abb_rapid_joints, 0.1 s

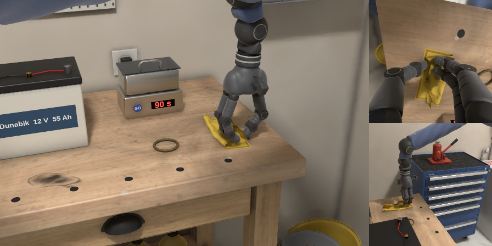R joints 97 23 -125 74 -61 19 5, 902 -180 27, -6 5 -100, -74 66 7, 15, tips 0 -19 177, 15 18 178, -15 18 178. Torso joints 806. Camera -76 -536 546, 80 42 -43, 46 -89 -2
MoveAbsJ [97.3,22.5,-124.5,74.2,-60.5,18.6,5.4], vmax, fine, tool0;
g_MoveTo 14.7;
Set_thumb [0.0,-19.3,176.6];
Set_index [15.2,18.0,177.7];
Set_middle [-15.2,17.8,178.1];
Set_torso [806.1];

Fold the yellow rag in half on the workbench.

MoveAbsJ [97.2,22.6,-124.5,74.5,-60.5,18.4,5.6], vmax, fine, tool0;
g_MoveTo 14.6;
Set_thumb [0.0,-19.3,176.8];
Set_index [15.2,18.1,178.1];
Set_middle [-15.2,18.3,178.1];
